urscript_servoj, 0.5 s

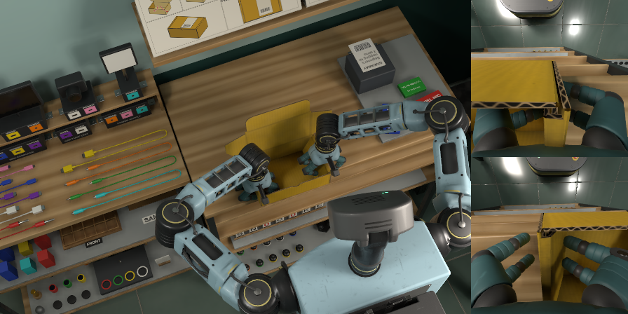R joints 101 28 -118 98 -82 64 156, 460 -87 840, 0 5 -100, 1 100 5, 44, tips 19 -35 124, 19 25 113, -19 25 113, -19 -32 123. L joints 90 33 -108 98 -93 72 155, 460 115 814, 0 0 -100, 1 100 0, 6, tips 19 13 108, 19 -9 106, -19 -9 106, -19 13 108. Torso joints 655. Base. Camera -290 302 2504, 46 -9 -88, -32 -94 -8
servoj([1.7646, 0.4905, -2.0580, 1.7161, -1.4253, 1.1147, 2.7251]) # right
rq_move(155) # right
set_thumb([0.019, -0.035, 0.124]) # right
set_index([0.019, 0.025, 0.113]) # right
set_middle([-0.019, 0.025, 0.113]) # right
set_ring([-0.019, -0.032, 0.123]) # right
servoj([1.5635, 0.5838, -1.8934, 1.7134, -1.6273, 1.2487, 2.7002]) # left
rq_move(242) # left
set_thumb([0.019, 0.013, 0.108]) # left
set_index([0.019, -0.009, 0.106]) # left
set_middle([-0.019, -0.009, 0.106]) # left
set_ring([-0.019, 0.013, 0.108]) # left
set_torso([0.655])
set_base([0.000, 0.000, 0.0000])

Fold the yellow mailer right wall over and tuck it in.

servoj([1.7684, 0.4915, -2.0585, 1.7215, -1.4255, 1.1162, 2.7293]) # right
rq_move(183) # right
set_thumb([0.019, -0.028, 0.118]) # right
set_index([0.019, 0.018, 0.108]) # right
set_middle([-0.019, 0.018, 0.108]) # right
set_ring([-0.019, -0.023, 0.116]) # right
servoj([1.5656, 0.5864, -1.8925, 1.7200, -1.6286, 1.2504, 2.7042]) # left
rq_move(255) # left
set_thumb([0.019, 0.010, 0.106]) # left
set_index([0.019, -0.007, 0.105]) # left
set_middle([-0.019, -0.007, 0.105]) # left
set_ring([-0.019, 0.008, 0.105]) # left
set_base([0.000, 0.000, 0.0003])
